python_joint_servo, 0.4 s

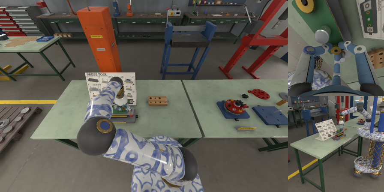R joints -88 54 -72 100 55 70 57, 416 306 990, 0 0 -100, 54 -84 0, 23, tips 0 -19 145, 18 5 146, -15 13 146. Torso joints 583. Base. Head 0 50. Camera 17 151 1603, 65 0 -76, 0 -100 0
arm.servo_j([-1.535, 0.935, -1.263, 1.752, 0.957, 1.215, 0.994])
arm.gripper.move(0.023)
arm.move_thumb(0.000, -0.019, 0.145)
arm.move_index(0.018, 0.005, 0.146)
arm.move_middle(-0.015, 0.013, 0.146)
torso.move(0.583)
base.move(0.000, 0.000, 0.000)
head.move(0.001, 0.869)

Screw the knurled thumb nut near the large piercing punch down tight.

arm.servo_j([-1.537, 0.934, -1.264, 1.752, 0.957, 1.215, 0.998])
arm.gripper.move(0.032)
arm.move_thumb(0.000, -0.023, 0.146)
arm.move_index(0.022, 0.010, 0.146)
arm.move_middle(-0.020, 0.015, 0.146)
head.move(-0.001, 0.869)
